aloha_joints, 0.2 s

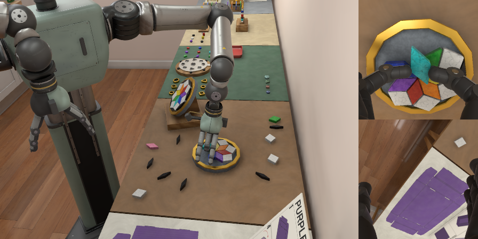R joints 135 29 -110 127 -69 33 97, 399 -104 327, 0 0 -100, 0 100 0, 126, tips 0 -75 145, 23 74 147, 0 74 147, -23 74 147. L joints 68 77 -87 116 -73 -5 84, 378 368 51, -6 -13 -99, -72 69 -5, 20, tips 0 22 129, 23 -87 140, 0 -16 130, -23 -86 141. Torso joints 812. Base. Camera 1191 -153 851, -73 37 -57, 50 86 -8
[1.189, 1.335, -1.525, 2.023, -1.280, -0.079, 1.457, 0.16, 0.000, 0.022, 0.129, 0.023, -0.087, 0.140, 0.000, -0.016, 0.130, -0.023, -0.086, 0.141, 2.362, 0.507, -1.924, 2.211, -1.197, 0.578, 1.691, 1.00, 0.000, -0.075, 0.145, 0.023, 0.074, 0.147, 0.000, 0.074, 0.147, -0.023, 0.074, 0.147, 0.812, 0.000, 0.000, 0.000]

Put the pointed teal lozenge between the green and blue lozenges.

[1.187, 1.284, -1.529, 1.997, -1.298, -0.092, 1.398, 0.04, 0.000, 0.019, 0.128, 0.023, -0.086, 0.141, 0.000, -0.012, 0.129, -0.023, -0.086, 0.140, 2.363, 0.507, -1.922, 2.212, -1.197, 0.579, 1.694, 1.00, 0.000, -0.075, 0.145, 0.023, 0.074, 0.147, 0.000, 0.074, 0.147, -0.023, 0.074, 0.147, 0.812, 0.000, 0.000, 0.000]
